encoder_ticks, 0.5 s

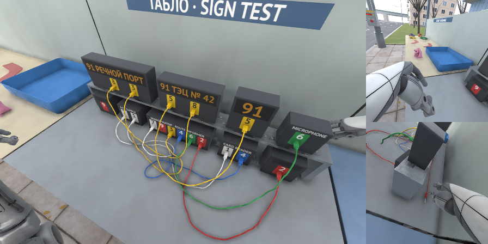R joints 4 76 6 93 97 -84 -51, 478 -623 948, -11 -15 -98, 57 80 -19, 40, tips 30 103 103, 29 155 105, 4 165 111, -19 156 105. L joints 11 23 44 138 23 -108 56, 446 560 1046, 58 -28 -77, -43 -90 0, 15, tips 16 -28 122, 18 -73 124, 7 -47 80, -11 -44 71. Torso joints 735. Base. Head 0 46. Camera 134 -1 1435, 69 0 -72, 0 -100 0
2091,2918,2121,3108,3157,1092,1464,40,30,103,103,29,155,105,4,165,111,-19,156,105,2174,2309,2552,3622,2308,816,2685,15,16,-28,122,18,-73,124,7,-47,80,-11,-44,71,735,0,0,2048,2047,2570

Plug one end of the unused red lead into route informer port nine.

2091,2918,2121,3108,3157,1092,1463,72,9,-9,133,16,112,134,7,47,86,-11,43,72,2174,2309,2551,3622,2308,816,2685,15,16,-28,122,18,-73,124,7,-47,79,-11,-44,70,735,0,0,2048,2047,2570
